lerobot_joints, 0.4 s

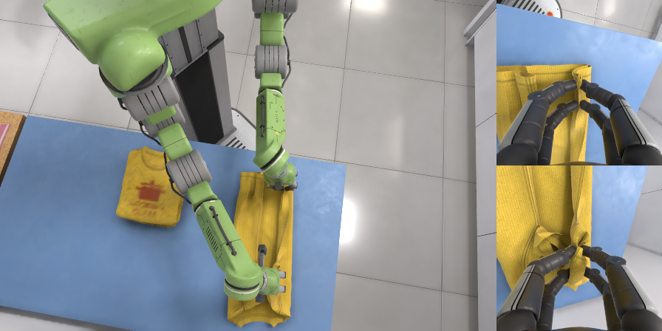R joints 16 -7 73 41 57 -118 -16, 576 -262 882, 24 24 -94, 68 65 34, 0, tips 18 -10 146, 18 7 148, -18 6 147, -18 -9 147. L joints -44 -32 85 50 34 -129 -49, 386 -25 847, 15 16 -98, 71 67 22, 0, tips 19 5 148, 18 -10 146, -18 -8 147, -18 8 148. Torso joints 686. Base. Camera 534 -312 2000, -22 20 -95, 69 73 -1
{"right_j1.pos": 15.8, "right_j2.pos": -7.0, "right_j3.pos": 72.5, "right_j4.pos": 40.8, "right_j5.pos": 56.8, "right_j6.pos": -117.8, "right_j7.pos": -16.2, "right_grip.pos": 0, "right_thumb_x.pos": 18.4, "right_thumb_y.pos": -9.7, "right_thumb_z.pos": 146.4, "right_index_x.pos": 18.4, "right_index_y.pos": 6.6, "right_index_z.pos": 147.7, "right_middle_x.pos": -18.4, "right_middle_y.pos": 6.3, "right_middle_z.pos": 147.3, "right_ring_x.pos": -18.4, "right_ring_y.pos": -8.6, "right_ring_z.pos": 146.7, "left_j1.pos": -44.4, "left_j2.pos": -32.0, "left_j3.pos": 85.1, "left_j4.pos": 50.2, "left_j5.pos": 33.5, "left_j6.pos": -129.2, "left_j7.pos": -48.7, "left_grip.pos": 0, "left_thumb_x.pos": 18.8, "left_thumb_y.pos": 5.5, "left_thumb_z.pos": 147.8, "left_index_x.pos": 18.4, "left_index_y.pos": -10.2, "left_index_z.pos": 146.3, "left_middle_x.pos": -18.4, "left_middle_y.pos": -7.9, "left_middle_z.pos": 146.5, "left_ring_x.pos": -18.4, "left_ring_y.pos": 7.7, "left_ring_z.pos": 147.8, "t1.pos": 686.0, "forward.pos": 0.0, "left.pos": 0.0, "turn_left.pos": 0.0}

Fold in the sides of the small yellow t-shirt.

{"right_j1.pos": 20.2, "right_j2.pos": -12.0, "right_j3.pos": 71.4, "right_j4.pos": 44.7, "right_j5.pos": 58.4, "right_j6.pos": -114.4, "right_j7.pos": -22.6, "right_grip.pos": 0, "right_thumb_x.pos": 18.4, "right_thumb_y.pos": 14.4, "right_thumb_z.pos": 132.9, "right_index_x.pos": 18.4, "right_index_y.pos": -29.4, "right_index_z.pos": 123.7, "right_middle_x.pos": -18.4, "right_middle_y.pos": -27.7, "right_middle_z.pos": 124.4, "right_ring_x.pos": -18.4, "right_ring_y.pos": 25.1, "right_ring_z.pos": 125.1, "left_j1.pos": -47.5, "left_j2.pos": -31.7, "left_j3.pos": 83.0, "left_j4.pos": 50.1, "left_j5.pos": 30.2, "left_j6.pos": -126.9, "left_j7.pos": -47.1, "left_grip.pos": 0, "left_thumb_x.pos": 18.7, "left_thumb_y.pos": -22.0, "left_thumb_z.pos": 130.9, "left_index_x.pos": 18.4, "left_index_y.pos": 24.3, "left_index_z.pos": 125.7, "left_middle_x.pos": -18.4, "left_middle_y.pos": 25.5, "left_middle_z.pos": 125.2, "left_ring_x.pos": -18.4, "left_ring_y.pos": -28.8, "left_ring_z.pos": 123.1, "t1.pos": 685.9, "forward.pos": 0.2, "left.pos": 0.1, "turn_left.pos": 0.0}
